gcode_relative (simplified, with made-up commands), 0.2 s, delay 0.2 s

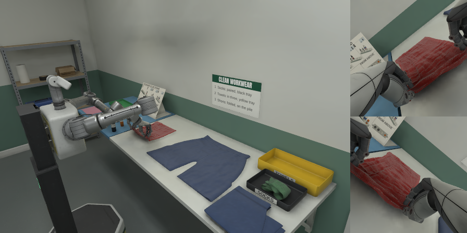R 578 -55 54, -2 -1 -100, 100 4 -2, 4, tips 17 43 133, 25 62 135, 7 65 135, -11 60 132. L 578 149 54, -3 0 -100, -100 3 3, 4, tips 17 -43 132, 25 -63 135, 7 -64 134, -11 -60 132. Base. Camera -182 -1475 851, 55 74 -38, 79 -62 -6

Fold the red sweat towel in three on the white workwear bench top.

T1 G91 G1 X15.0 Y0.4 Z4.7 A-0.2 B4.5 C0.0 S0.0
T1 M100 (index) 0.3 -1.4 -0.5
T1 M100 (middle) -0.8 -1.0 -0.3
T2 G91 G1 X14.3 Y0.3 Z4.1 A0.4 B4.4 C0.0 S0.0
T2 M100 (thumb) 0.9 -0.2 0.0
